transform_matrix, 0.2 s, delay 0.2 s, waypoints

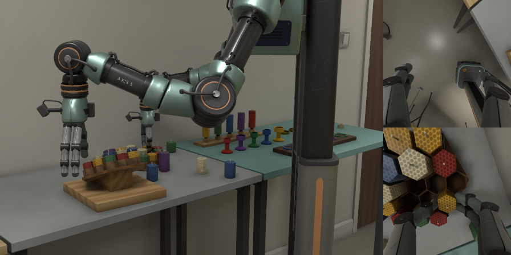R 432 -494 48, 0 0 -100, 22 -98 0, 29, tips 0 -23 145, 12 23 146, -12 22 146. L 497 411 249, 0 0 -100, 0 -100 0, 126, tips 0 75 145, 12 -74 147, -12 -74 147. Base. Camera 206 1664 608, 3 -98 -22, -100 -3 1
right matrix: 0.976 0.216 0.000 0.432 0.216 -0.976 -0.003 -0.494 -0.001 0.003 -1.000 0.048; gripper: 0.029; thumb: 0.000 -0.023 0.145; index: 0.012 0.023 0.146; middle: -0.012 0.022 0.146
left matrix: 1.000 0.000 -0.002 0.497 0.000 -1.000 -0.001 0.411 -0.002 0.001 -1.000 0.249; gripper: 0.126; thumb: 0.000 0.075 0.145; index: 0.012 -0.074 0.147; middle: -0.012 -0.074 0.147
base: 0.000 0.000 0.000

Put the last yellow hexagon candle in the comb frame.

right matrix: 0.976 0.216 -0.002 0.431 0.216 -0.976 -0.002 -0.495 -0.002 0.002 -1.000 0.052; gripper: 0.034; thumb: 0.000 -0.026 0.145; index: 0.012 0.026 0.146; middle: -0.012 0.026 0.146
left matrix: 1.000 0.000 -0.001 0.497 0.000 -1.000 -0.001 0.411 -0.001 0.001 -1.000 0.248
